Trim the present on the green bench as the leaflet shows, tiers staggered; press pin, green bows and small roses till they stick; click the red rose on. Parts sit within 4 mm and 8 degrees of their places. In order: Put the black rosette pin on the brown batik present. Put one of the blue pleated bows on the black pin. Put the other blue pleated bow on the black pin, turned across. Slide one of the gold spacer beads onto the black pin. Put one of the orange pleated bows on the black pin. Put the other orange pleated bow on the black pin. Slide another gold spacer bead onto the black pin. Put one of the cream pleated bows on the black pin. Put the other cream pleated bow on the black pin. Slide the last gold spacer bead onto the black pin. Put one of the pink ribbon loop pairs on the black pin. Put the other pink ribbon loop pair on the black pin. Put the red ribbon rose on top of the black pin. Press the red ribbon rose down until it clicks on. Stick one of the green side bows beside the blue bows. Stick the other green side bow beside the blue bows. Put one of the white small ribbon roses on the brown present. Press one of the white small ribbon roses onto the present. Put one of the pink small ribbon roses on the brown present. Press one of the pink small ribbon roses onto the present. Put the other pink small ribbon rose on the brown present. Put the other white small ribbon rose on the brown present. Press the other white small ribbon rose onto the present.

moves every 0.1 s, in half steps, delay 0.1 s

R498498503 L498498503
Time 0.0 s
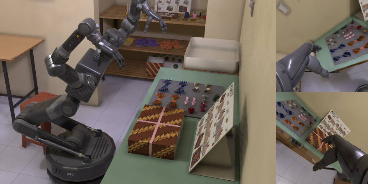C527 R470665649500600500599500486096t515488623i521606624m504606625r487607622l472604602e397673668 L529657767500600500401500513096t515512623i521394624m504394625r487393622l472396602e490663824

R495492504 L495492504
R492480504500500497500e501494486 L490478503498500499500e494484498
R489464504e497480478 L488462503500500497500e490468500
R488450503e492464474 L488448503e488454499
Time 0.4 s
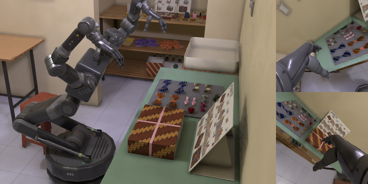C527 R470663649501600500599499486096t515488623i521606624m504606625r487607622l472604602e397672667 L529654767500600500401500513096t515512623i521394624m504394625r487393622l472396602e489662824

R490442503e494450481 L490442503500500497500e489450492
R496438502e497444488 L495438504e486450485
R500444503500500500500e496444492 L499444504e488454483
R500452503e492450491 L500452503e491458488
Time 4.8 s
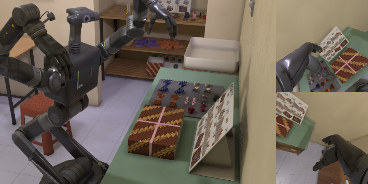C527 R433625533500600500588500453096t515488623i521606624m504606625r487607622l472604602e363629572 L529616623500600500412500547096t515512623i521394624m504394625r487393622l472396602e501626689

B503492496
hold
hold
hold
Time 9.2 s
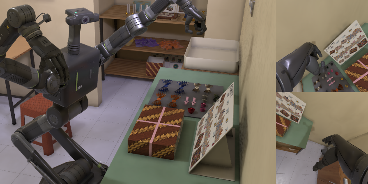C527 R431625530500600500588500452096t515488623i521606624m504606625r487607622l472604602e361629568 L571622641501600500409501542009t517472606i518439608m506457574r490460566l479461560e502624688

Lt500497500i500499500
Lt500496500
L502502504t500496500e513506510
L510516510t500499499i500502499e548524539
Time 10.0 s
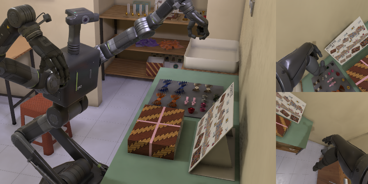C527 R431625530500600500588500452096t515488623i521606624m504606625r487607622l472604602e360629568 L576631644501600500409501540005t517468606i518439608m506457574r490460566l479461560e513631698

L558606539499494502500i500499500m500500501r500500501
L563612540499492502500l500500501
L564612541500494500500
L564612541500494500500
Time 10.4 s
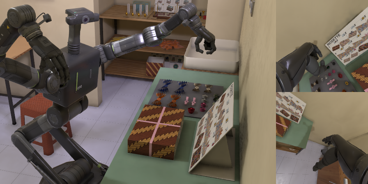C527 R431625530500600500588500452096t515488623i521606624m504606625r487607622l472604602e360629568 L588652651500600500407500536004t517467606i518439607m506457574r490460566l479461560e524646710

L561612541500492500500e523564540
L557616538500492500500e518560539
L556618535500492500500
L550622530500494500500
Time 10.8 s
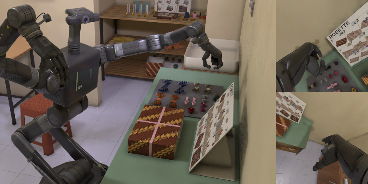C527 R431625530500600500588500452096t515488623i521606624m504606625r487607622l472604602e360629568 L600675658500600500405500532004t517467606i518439607m506457574r490460566l478461560e529659719

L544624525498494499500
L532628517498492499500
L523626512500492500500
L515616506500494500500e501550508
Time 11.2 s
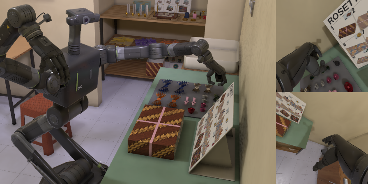C527 R431625530500600500588500452096t515488623i521606624m504606625r487607622l472604602e361630568 L608701662500600500404500527004t517467606i518439607m506457574r490460566l478461560e532672723

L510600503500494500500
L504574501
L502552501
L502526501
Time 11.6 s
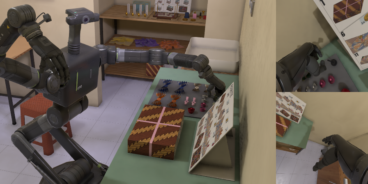C527 R431625530500600500588500452096t515488623i521606624m504606625r487607622l472604602e360629568 L610720662500600500403499524004t517467606i518439607m506457574r490460566l478461560e532681724

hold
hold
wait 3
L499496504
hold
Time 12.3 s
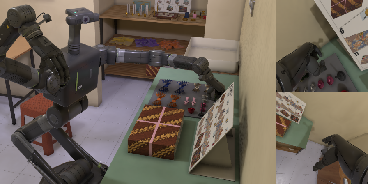C527 R431625530500600500588500452096t515488623i521606624m504606625r487607622l472604602e360629568 L611722662500600500403500524004t517467606i518439607m506457574r490460566l478461560e531683724

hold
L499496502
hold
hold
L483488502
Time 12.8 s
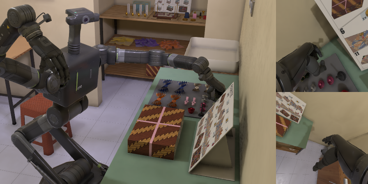C527 R431625530500600500588500452096t515488623i521606624m504606625r487607622l472604602e360629568 L611721663500600500403500524004t517467606i518439607m506457574r490460566l478461560e531683724

L468478503500502500500
L465478504498520499500
L472488504500540500500
L478498503500552500500
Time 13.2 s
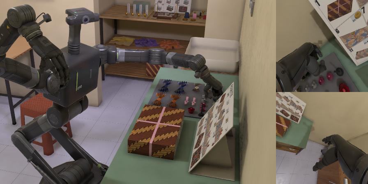C527 R431625530500600500588500452096t515488623i521606624m504606625r487607622l472604602e360629568 L606718663500600500405500532004t517467606i518439607m506457574r490460566l478461560e531683729

L480498500499558502500
L483498502499558502500
L483496502499558502500
L480498503500558500500e499502504
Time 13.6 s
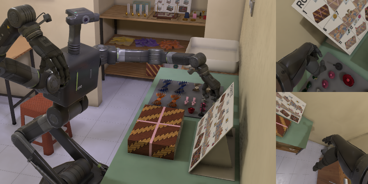C527 R431625530500600500588500452096t515488623i521606624m504606625r487607622l472604602e360629568 L602718663500600500424500565004t517467606i518439607m506457574r490460566l478461560e531685733

L480500503500558500500
L479500502498556499500
L476502502498550499500
L473510502500532500500
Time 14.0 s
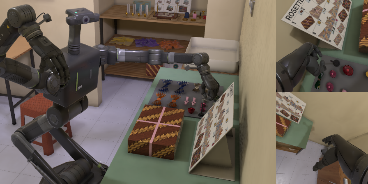C527 R431625530500600500588500452096t515488623i521606624m504606625r487607622l472604602e361629568 L599718663500600500451500587004t517467606i518439607m506457574r490460566l478461560e531685733

L472516501
L479514502
hold
hold
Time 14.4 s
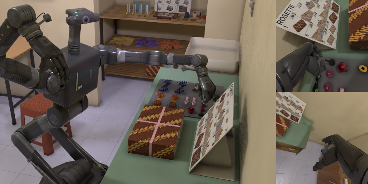C527 R431625530500600500588500452096t515488623i521606624m504606625r487607622l472604602e361629568 L594721663500600500464500593004t517467606i518439607m506457574r490460566l478461560e530688735

hold
L500512500
L502526501500502500500
L502544501
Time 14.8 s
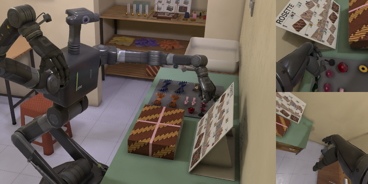C527 R431625530500600500588500452096t515488623i521606624m504606625r487607622l472604602e361629568 L594723663500600500464500593004t517467606i518439607m506457574r490460566l478461560e530688735

L500550503
L499554502
L498552503e495518504
L499548502
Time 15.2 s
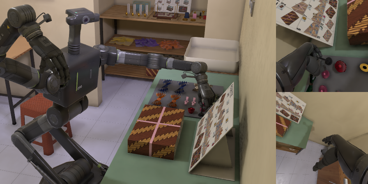C527 R431625530500600500588500452096t515488623i521606624m504606625r487607622l472604602e361629568 L594733663500600500464500593004t517467606i518439607m506457574r490460566l478461560e529693735

L499542502
L499532502
L499518502
L499508502
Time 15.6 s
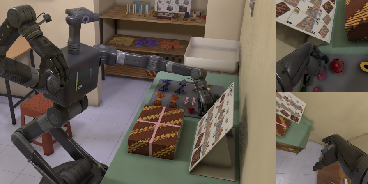C527 R431625530500600500588500452096t515488623i521606624m504606625r487607622l472604602e360629568 L594741663500600500464500593004t517467606i518439607m506457574r490460566l478461560e528696735

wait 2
Li499499501
hold
Lt500495500i500504501
hold
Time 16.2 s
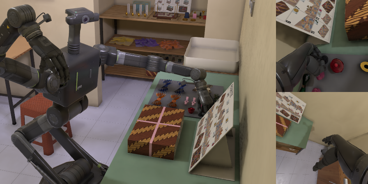C527 R431625530500600500588500452096t515488623i521606624m504606625r487607622l472604602e360629568 L594742662500600500464500593004t517467606i518439607m506457574r490460566l478461560e528697735

hold
Lt500502500i500504500
Li501505501
hold
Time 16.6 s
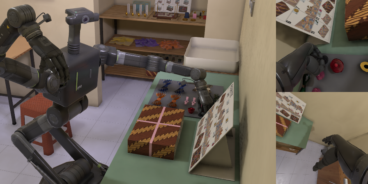C527 R431625530500600500588500452096t515488623i521606624m504606625r487607622l472604602e360629568 L594742662500600500464500593000t517465606i519444607m506457574r490460566l478461560e528697735

L499502504i500500501
Lt501497499i500501499m500500499r500500499l501500499
Lt501494497i500503497m500500497r500500497l501500497
Lt501494497i501504497
Lm500500497r500500497l501500497
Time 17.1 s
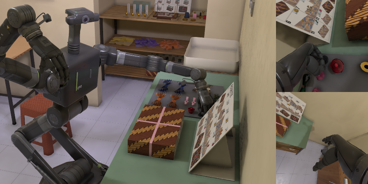C527 R431625530500600500588500452096t515488623i521606624m504606625r487607622l472604602e360629568 L594742662500600500464500593000t517464605i519446607m506457572r490460564l479461558e528697735

Lt501495498i501505498m500500497r500500497l501500497
Lm500500497r500500497
Lm500500497r500500497l500500498
L498492503m500500497r500500497l500500498
L498478503
